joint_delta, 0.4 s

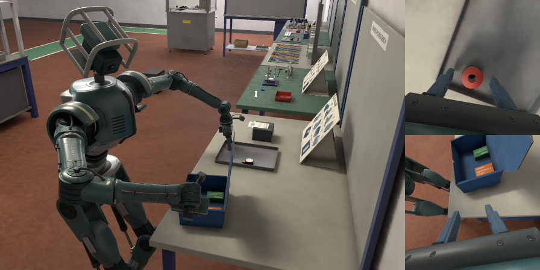R joints 84 57 -94 84 129 -77 -80, 466 -230 176, -20 63 -75, 98 19 -10, 50. L joints 66 80 -93 76 91 -53 7, 419 579 35, 18 3 -98, 20 -98 0, 73. Torso joints 428. Base. Camera 777 -1149 903, -26 87 -42, 96 29 1

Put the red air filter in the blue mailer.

L485489497487504519497500 B500500500
